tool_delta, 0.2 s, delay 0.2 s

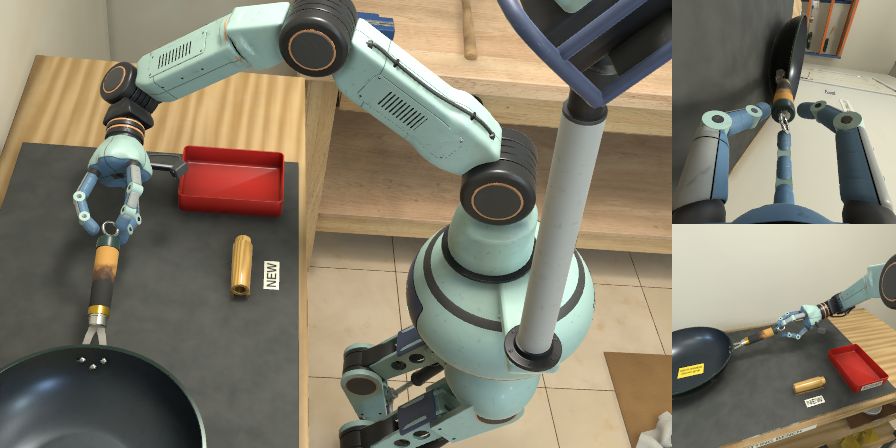R -210 965 887, 4 26 -97, -40 -88 -25, 36, tips 0 -26 146, 22 13 147, -22 13 147. Base. Camera 1102, 9 72 69, 99 -13 0

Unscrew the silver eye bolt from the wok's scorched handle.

R500500500499500609501t500500500i500499500m500500500 B500500500
